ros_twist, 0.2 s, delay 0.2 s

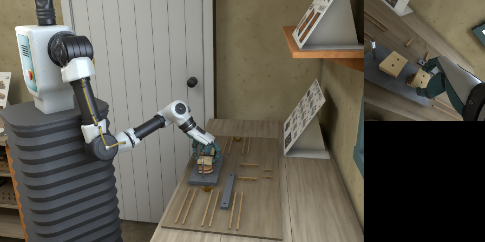R 409 -369 887, 0 0 -100, 65 -76 0, 51, tips 16 13 124, 24 80 125, 6 80 125, -10 42 56, -22 42 51. Base. Camera -416 -1361 1486, 55 77 -32, 80 -60 -4

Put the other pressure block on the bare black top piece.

twist: {linear: {x: 0.000, y: 0.000, z: 0.000}, angular: {x: 0.00, y: 0.00, z: 0.00}}
gripper: {position: 0.060}
thumb: {thumb_x: -0.002, thumb_y: -0.019, thumb_z: 0.001}
index: {index_x: 0.001, index_y: 0.021, index_z: 0.001}
middle: {middle_x: 0.000, middle_y: 0.019, middle_z: 0.001}
ring: {ring_x: 0.000, ring_y: 0.000, ring_z: 0.000}
little: {little_x: 0.000, little_y: 0.000, little_z: 0.000}
cmd_vel: {linear: {x: 0.000, y: 0.000}, angular: {z: 0.00}}
